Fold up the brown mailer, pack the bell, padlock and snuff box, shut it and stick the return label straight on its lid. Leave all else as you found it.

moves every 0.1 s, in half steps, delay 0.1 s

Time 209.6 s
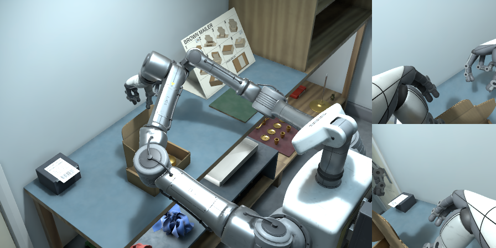C540 R465777613477563426406504533041t514522634i526579636m507579635r489543571e572767594 L455750582502600498580497440041t514478634i526421636m507420635r489456571e473732484

R480540464481496507500
R475522455489498504500 L499500494
R488508474
hold
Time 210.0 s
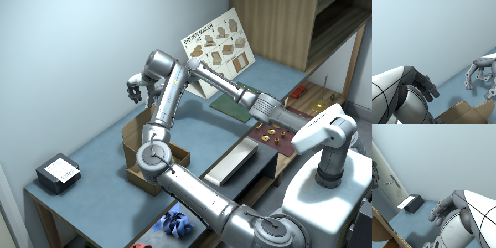C540 R462784608476551417405504530040t514522634i526579636m507579635r489543571e569772591 L454750582502600498580497439041t514478634i526421636m507420635r489456571e473732484

hold
hold
hold
hold
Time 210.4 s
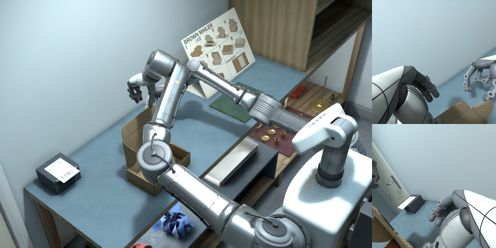C540 R462784608476551417405504530040t514522634i526579636m507579635r489543571e569771591 L455750582502600498579498439041t514478634i526421636m507420635r489456571e473732484

R501496492 L499500494
R501496492 L497500493
hold
R501498494
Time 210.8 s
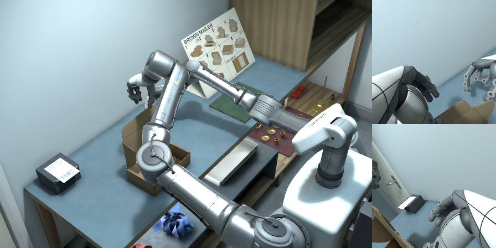C540 R461784608476551417405504530040t514522634i526579636m507579635r489543571e569772591 L454751582502600498579498439041t514478634i526421636m507420635r489456571e472733483

hold
hold
L499524496t500497500i500504499m500503500
L499548494t501496500i500506499m500504500
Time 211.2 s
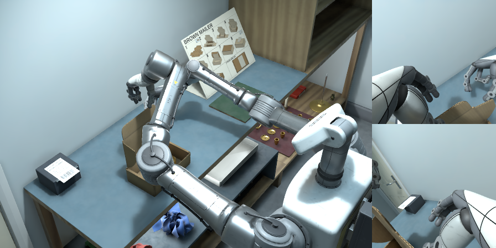C540 R461784608476551417405504530040t514522634i526579636m507579635r489543571e569772591 L454751582502600498580497439041t514478634i526421636m507420635r489456571e472733483

L497562493i500505500m500504500
L497556493t501496500i500504500m500504500
L499536496i500504500m500504500
L501512496t500497500i500503500m500504500
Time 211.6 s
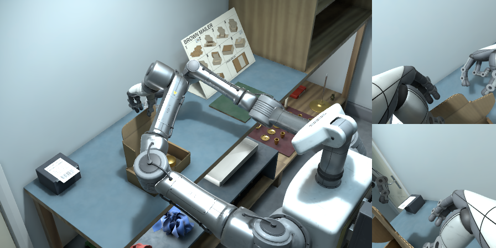C540 R461784607476551417405504530040t514522634i526579636m507579635r489543571e569772591 L453763581502600498580497439031t515473634i526427635m507426635r489456571e470741481

Lt500497500
Lt500497500i500502500m500503500
Lt500497500i500504500m500504500
Lt501497500i500504500m500504500
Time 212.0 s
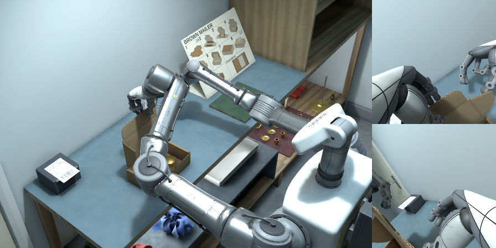C540 R461784608476551417405504530040t514522634i526579636m507579635r489543571e569772591 L453764581502600498580497439024t515470634i526430635m507430635r489456571e470742481

Lt501497500i500504500m500504500
Lt500497500i500505500m500504500
Lt500497500i500505500m500504500
Lt500497500i500505500m500505500
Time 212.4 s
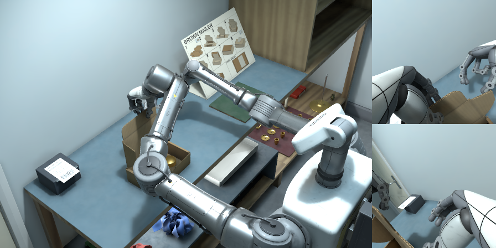C540 R461784607476551417405504530040t514522634i526579636m507579635r489543571e569772591 L453764582502600498580497439015t516466634i526436635m507435635r489456571e470742481

Lt501497500i500505500m500505500
Lt501497500i500505500m500505500
Lt501497500i500505500m500505500
Lt500497501i500504500m500505500
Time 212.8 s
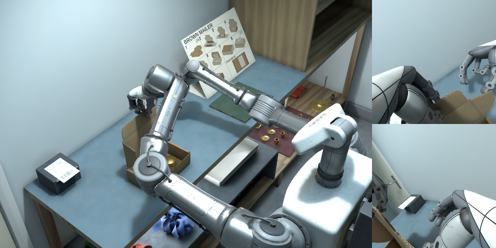C540 R461784608476551417405504530040t514522634i526579636m507579635r489543571e569772591 L453764582502600498579497439005t516463634i526442636m507441635r489456571e470742481

Lt500497501
hold
Lt501488496i498506498m500505497r500500499
Lt502477490i496512495m499510494r500500497
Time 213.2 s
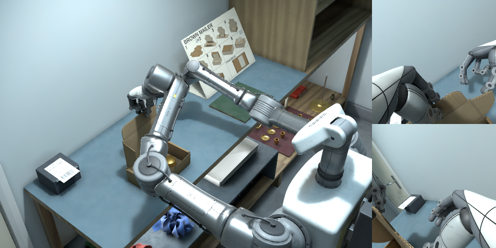C540 R461784607476551417405504530040t514522634i526579636m507579635r489543571e569772591 L453764582502600499579497439000t517461635i526445636m507444636r489456571e470741481

Lt504469484i495516492m498514491
Lt503470485r500500497
L503498494t503470486i497517493m497515492r500500497
Lt503469486r500500497e502496502
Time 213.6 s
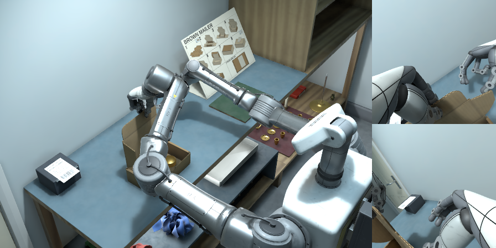C540 R461784608476551417405504530040t514522634i526579636m507579635r489543571e569772591 L453764581502600499579498439000t517459634i522446635m509446634r489456567e470742481

Re494486501 L503506494t503469486r500500497
L503514496t503469486i497515493r500499497
L503514496t503469485r500499497
Lt503469485r500499497
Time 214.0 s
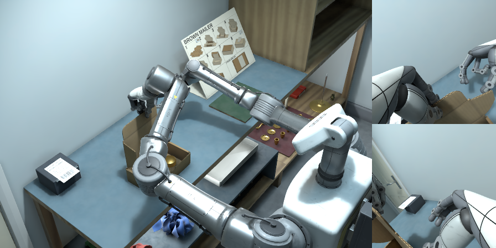C540 R462784607476551417405503530040t514522634i526579636m507579635r489543571e570771592 L454764581502600499579498439000t517460634i524447635m509447635r489455563e469741481

Lt503469485r500499498
L500514498t503469486
Lt503469486r500499499
R501496494502500500500 Lt503469486
R504496490504500503500 Lt503469486
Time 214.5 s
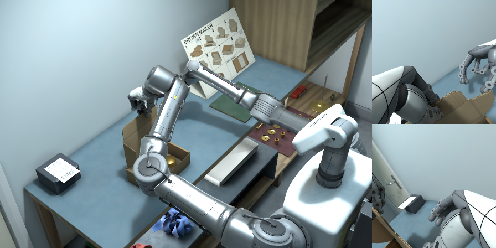C540 R461784607476551417405503530040t514522634i526579636m507579635r489543571e570771592 L454764581502600499579498439000t517460634i524447635m509447634r489454561e469742481

R515498482499498504500 Lt503469486
R527498472495494503500 Lt503469486
R528498466496492501500 Lt503469486
R521496461498490500500 Lt503469486i497514494
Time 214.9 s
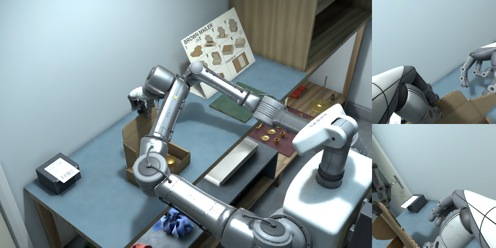C540 R465784603477550417404502528038t514525634i526579636m507579635r489543571e576777593 L454764581502600499579498439000t517460634i524447635m509447634r489454560e469742481

R514496456498490500500t499496501 Lt503469486
R506496452500492500500t499494501 Lt503469486
R496498453500498500500 Lt503468486i501517492m497514492
R490498456498504500500t500499501i499497500m500498500 Lt502468486i501517492
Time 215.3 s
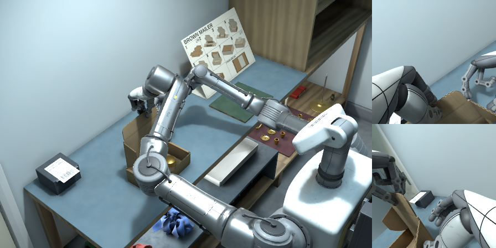C540 R468783595481550416403502523039t514524634i526579636m507579635r489543571e578781593 L454764581502600499579498439000t517460634i519447635m508447634r489454560e469742481

R488498465496510501500t500504500 Lt502468485
R492500478491518503500t501511498i499495499m500496499r500500498 Lt502468486i498513494m499513493
R492498486489522504500t501512498i500495499m500496499r500500497 Lt502468485i497511495
R494498489489522504500t500507498i500497499m500498499r500500497 Lt502469486i498513495
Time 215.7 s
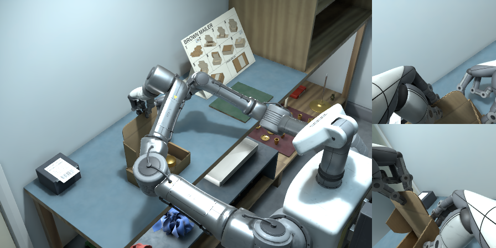C540 R465783590473547416405502531032t515527634i525575635m507576635r489544570e582787592 L454764581502600499579498439000t517459634i523446635m506446635r489454560e469742481

R492498488493524503500t500506499i500498500m500498500r500501497 Lt501469485i499516493
R489500492496528501500t500505499i500498500r500501499 Lt501469485i497513494
R491500494498526500500t500504500 Lt501469486i497514494
R493500495500522500500t500504500m500498500 Lt501469486i500519492
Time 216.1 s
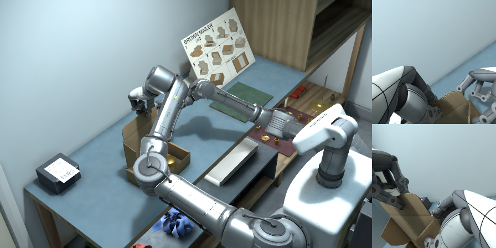C540 R463783588458542420412502547026t515531633i525572635m507573634r489544567e587793592 L454764581502600499579498439000t517459634i521446635m506446635r489454560e469742481

R493500495498518502500t500504500i500499500 Lt500470486i498516493
R495498495497516504500t500504499i500498500m500498500 Lt500470486i498515493
R494500499t500505499i500497500m500498500 Lt500469486i496509497m500512493
R494498501t500506499i500497500m500497500 Lt500467485i496504498m500510494
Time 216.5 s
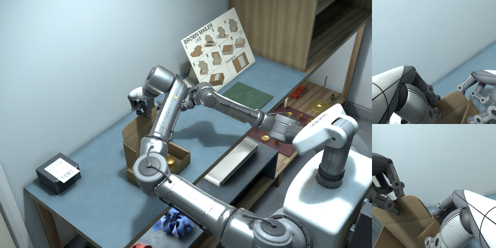C540 R462783588449541425418502557022t516532634i525570635m507571634r489545567e589796591 L454764581502600499580498439000t517461634i528449635m506448634r489454560e469742481

R494498501t500507498i500497499m500497499r500500499 Lt500467485i497508497
Rt500509498i500497499m500496499 Lt500467485i497510496m502510495
Rt501510497i500496499m500496499 Lt500468485
Rt500510497r500500499 Lt499469485m502511494
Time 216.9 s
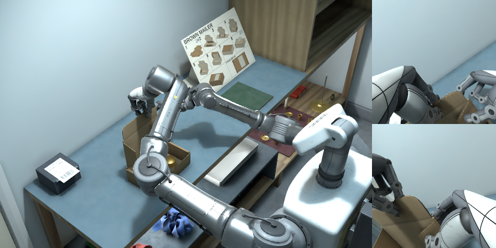C540 R461783588448541425419502558014t516536633i525566634m507567634r489545567e589796590 L454764581502600499579498439000t517459634i526446636m504446635r489454560e469742481

Rt500510497i499497499m499497499r500500499 Lt499470486i496513494m500514492
Rt500510497i499497499m499497499r500500499 Lt499471486
Rt500510497i499497499r500500499 Lt499470486m502513493
Rt500511497i500497500m500498500r500500499 Lt498471487
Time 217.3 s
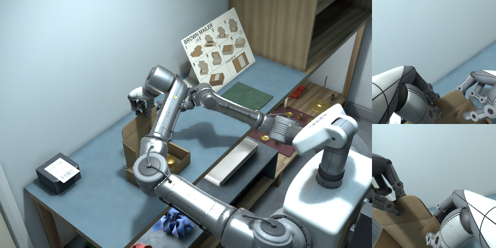C540 R461783588448541425419502558006t517540632i524562633m506563633r489545566e589796590 L454764581502600499579498439000t517458633i526445636m505445635r489454560e469742481

Rt500512496i500497500m500497499 Lt498471486m500514492
Rt501513495i500496499m500497499r500501499 Lt498471487m498515492
Rt501515495i499495499m500496499r500501499 Lt498471487
R498498502t501516494i499494498m500496499r500501499 Lt498471487m500514493
